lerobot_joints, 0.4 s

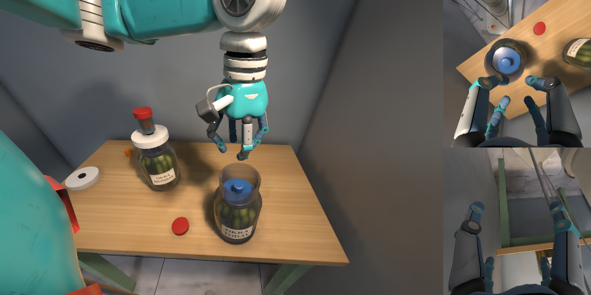R joints -39 17 -20 101 57 -30 -110, 165 -183 729, 49 53 -70, -5 81 58, 126, tips 0 -73 123, 72 0 123, 0 72 123, -72 0 123. L joints 53 49 -61 123 70 -96 41, 347 189 1001, 0 2 -100, -78 63 1, 39, tips 0 27 123, 26 0 123, 0 -26 123, -26 0 123. Torso joints 579. Base. Head 40 38. Camera 142 55 1186, 60 51 -62, 64 -77 0
{"right_j1.pos": -38.8, "right_j2.pos": 16.9, "right_j3.pos": -20.5, "right_j4.pos": 101.2, "right_j5.pos": 57.3, "right_j6.pos": -29.7, "right_j7.pos": -110.0, "right_grip.pos": 100, "right_thumb_x.pos": 0.0, "right_thumb_y.pos": -72.6, "right_thumb_z.pos": 123.2, "right_index_x.pos": 72.4, "right_index_y.pos": 0.0, "right_index_z.pos": 123.3, "right_middle_x.pos": 0.0, "right_middle_y.pos": 72.4, "right_middle_z.pos": 123.3, "right_ring_x.pos": -72.4, "right_ring_y.pos": 0.0, "right_ring_z.pos": 123.3, "left_j1.pos": 53.3, "left_j2.pos": 49.2, "left_j3.pos": -60.7, "left_j4.pos": 123.4, "left_j5.pos": 70.0, "left_j6.pos": -96.1, "left_j7.pos": 40.5, "left_grip.pos": 31, "left_thumb_x.pos": 0.0, "left_thumb_y.pos": 26.6, "left_thumb_z.pos": 123.3, "left_index_x.pos": 26.1, "left_index_y.pos": 0.0, "left_index_z.pos": 123.1, "left_middle_x.pos": 0.0, "left_middle_y.pos": -26.1, "left_middle_z.pos": 123.0, "left_ring_x.pos": -26.2, "left_ring_y.pos": 0.0, "left_ring_z.pos": 122.9, "t1.pos": 579.2, "forward.pos": 0.0, "left.pos": 0.0, "turn_left.pos": 0.0, "pan.pos": 40.1, "tilt.pos": 37.9}

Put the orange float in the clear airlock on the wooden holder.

{"right_j1.pos": -38.8, "right_j2.pos": 16.9, "right_j3.pos": -20.5, "right_j4.pos": 101.2, "right_j5.pos": 57.3, "right_j6.pos": -29.7, "right_j7.pos": -109.9, "right_grip.pos": 100, "right_thumb_x.pos": 0.0, "right_thumb_y.pos": -72.5, "right_thumb_z.pos": 123.2, "right_index_x.pos": 72.3, "right_index_y.pos": 0.0, "right_index_z.pos": 123.3, "right_middle_x.pos": 0.0, "right_middle_y.pos": 72.3, "right_middle_z.pos": 123.3, "right_ring_x.pos": -72.3, "right_ring_y.pos": 0.0, "right_ring_z.pos": 123.3, "left_j1.pos": 50.5, "left_j2.pos": 61.4, "left_j3.pos": -51.9, "left_j4.pos": 118.8, "left_j5.pos": 76.8, "left_j6.pos": -94.9, "left_j7.pos": 46.8, "left_grip.pos": 31, "left_thumb_x.pos": 0.0, "left_thumb_y.pos": 26.9, "left_thumb_z.pos": 123.3, "left_index_x.pos": 26.8, "left_index_y.pos": 0.0, "left_index_z.pos": 123.1, "left_middle_x.pos": 0.0, "left_middle_y.pos": -26.7, "left_middle_z.pos": 123.0, "left_ring_x.pos": -26.7, "left_ring_y.pos": 0.0, "left_ring_z.pos": 122.9, "t1.pos": 579.2, "forward.pos": 0.0, "left.pos": 0.0, "turn_left.pos": 0.0, "pan.pos": 40.0, "tilt.pos": 38.0}
